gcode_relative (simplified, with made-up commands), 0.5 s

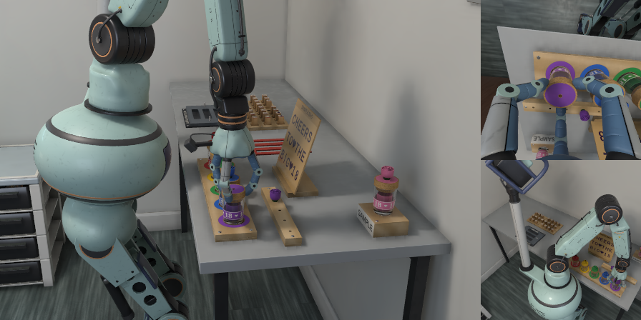R 204 -282 89, 1 0 -100, 43 90 0, 42, tips 0 -29 145, 25 14 145, -26 15 145. Base. Camera 37 -1360 594, 16 92 -37, 99 -17 1

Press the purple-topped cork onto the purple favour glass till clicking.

G91 G1 X2.1 Y-0.8 Z-4.9 A0.0 B0.0 C0.0 S27.6
